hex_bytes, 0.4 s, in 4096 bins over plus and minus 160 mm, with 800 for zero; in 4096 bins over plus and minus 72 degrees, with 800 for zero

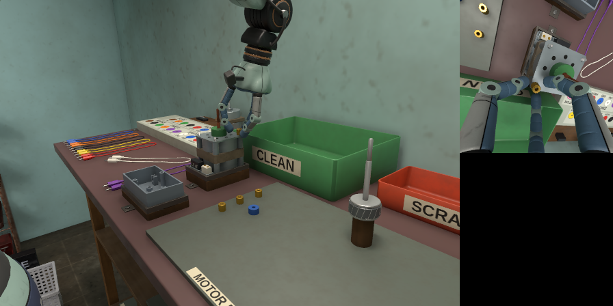R 14 179 717, -27 96 4, -43 -15 89, 26, tips 0 -21 146, 18 11 147, -18 10 146. Base. Camera 300, -1 31 95, 100 5 0

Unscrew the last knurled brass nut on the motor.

8007FB7FC8007F6D9DD11800800800800800800800800800800800800
